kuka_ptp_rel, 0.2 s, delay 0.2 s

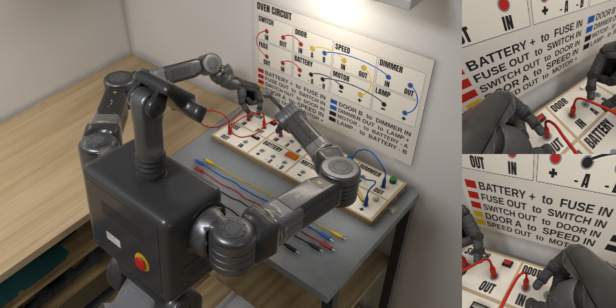R joints 91 11 -92 74 57 -47 86, 628 105 89, 0 51 -86, 100 0 0, 5, tips 16 32 125, 16 61 126, 7 44 68, -10 40 61, -22 40 56. L joints 91 46 -88 65 119 -51 -2, 638 230 89, -18 -47 -87, -95 33 2, 4, tips 16 -33 125, 16 -61 125, 7 -43 70, -10 -40 63, -22 -39 57. Torso joints 224. Base. Camera -477 -747 1186, 54 53 -65, 67 -74 -5

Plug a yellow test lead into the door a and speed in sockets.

R: PTP_REL {A1 4.15, A2 2.03, A3 -0.87, A4 9.00, A5 1.08, A6 -8.64, A7 1.88}
R: GRIP(4.9)
R: SET_middle({middle_x 0.0, middle_y 0.0, middle_z 1.0})
L: PTP_REL {A1 5.82, A2 3.07, A3 -3.90, A4 10.58, A5 -11.00, A6 -1.82, A7 11.90}
L: SET_middle({middle_x 0.0, middle_y -0.8, middle_z 1.5})
L: SET_ring({ring_x 0.1, ring_y 0.1, ring_z 1.4})
L: SET_little({little_x 0.7, little_y 0.1, little_z 1.5})
